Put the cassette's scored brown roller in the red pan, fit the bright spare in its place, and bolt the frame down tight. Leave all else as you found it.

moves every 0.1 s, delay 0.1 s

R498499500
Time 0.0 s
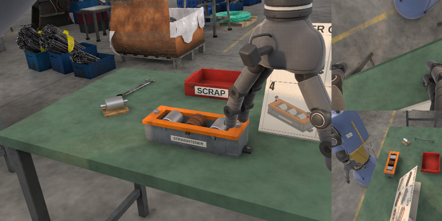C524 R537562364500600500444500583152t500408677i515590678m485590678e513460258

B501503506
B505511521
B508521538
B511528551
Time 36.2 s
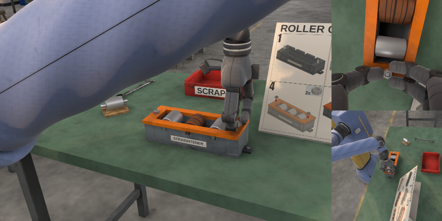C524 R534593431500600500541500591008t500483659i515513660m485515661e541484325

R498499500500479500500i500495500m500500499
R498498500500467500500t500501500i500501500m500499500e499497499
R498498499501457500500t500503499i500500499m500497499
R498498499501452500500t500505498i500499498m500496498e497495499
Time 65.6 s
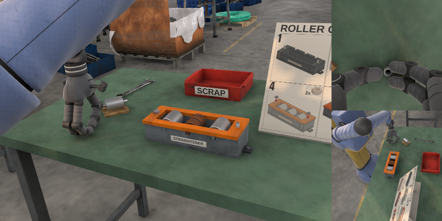C524 R432609469500600500464500407012t500480659i515514660m485515660e511476411

R499486500500502500500
R500476499500515500500t500501500
R502468499500529500500
R505464499500540500500e504486480
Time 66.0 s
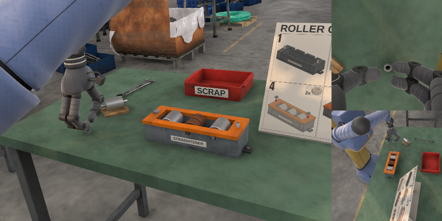C524 R432602469500600500451500413018t500479659i515519660m485519660e512473408

R508464498499546500500e505486478
R514469497499549500500e509491477
R520475496499549500500e514498476
R529482494499549500500e518503473
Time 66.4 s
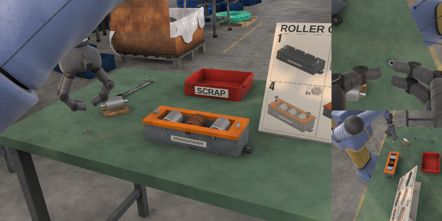C524 R438588467500600500407500462017t500479659i515519660m485519660e514467398

R537488492499549499500e521506470
R541493491500548499500e523509468
R544496491500548499500e522508466
R545499491499546500500e513496464
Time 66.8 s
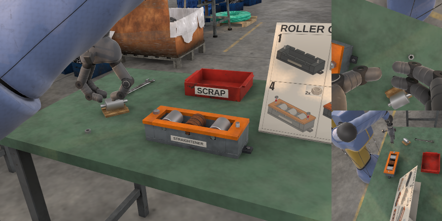C524 R454584464500600501405499533017t500479659i515519660m485519660e522469385

R546499490499545499500e512496464
R545500490500545499500e515505467
R545503491500545499500e510499469
R536505493500542499500e505497477
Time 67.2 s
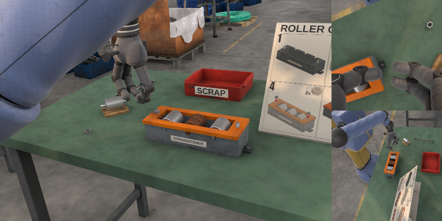C524 R474584459499600500447500585017t500479659i515519660m485519660e528469370

R524505495500537499500e506503485
R514505497500528499500
R507503498500517499500
R501501499500508499500
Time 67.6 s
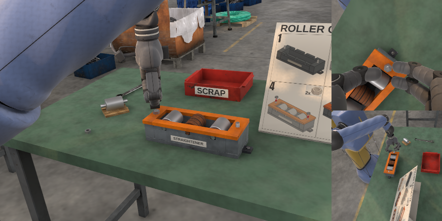C524 R484587457500600500493500600017t500479659i515519660m485519660e530470363

hold
R498499500500500500500
hold
hold
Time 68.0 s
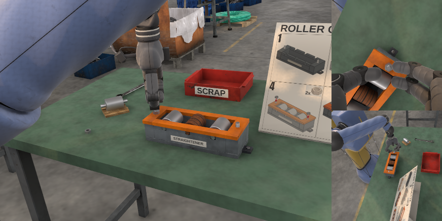C524 R484587457500600500497500600017t500479659i515519660m485519660e531471363

hold
R498502501500502500500t500502500i500499500m500499500
R499506501500505500500t500503498i500498499m500497499
R499508501500505500500t500501500i500499500m500499500
R499509501500504500500
